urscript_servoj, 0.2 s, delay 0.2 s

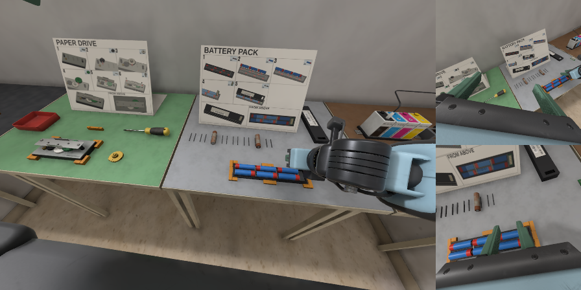R joints 109 52 -83 135 -135 89 82, 494 -195 72, 62 0 -79, 0 -100 0, 34. L joints 35 116 53 129 -72 64 21, 396 241 452, 83 -27 -50, -48 -79 -38, 110. Torso joints 354. Base. Camera 210 9 431, 65 8 -75, 12 -99 0
servoj([1.9060, 0.9041, -1.4545, 2.3645, -2.3490, 1.5461, 1.4361]) # right
rq_move(176) # right
servoj([0.6131, 2.0274, 0.9290, 2.2508, -1.2621, 1.1217, 0.3705]) # left
rq_move(0) # left
set_torso([0.354])
set_base([0.000, 0.000, 0.0000])

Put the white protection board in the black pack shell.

servoj([1.8747, 1.1871, -1.3839, 2.2412, -2.2632, 1.2817, 1.1336]) # right
servoj([0.6129, 2.0282, 0.9290, 2.2503, -1.2620, 1.1223, 0.3708]) # left
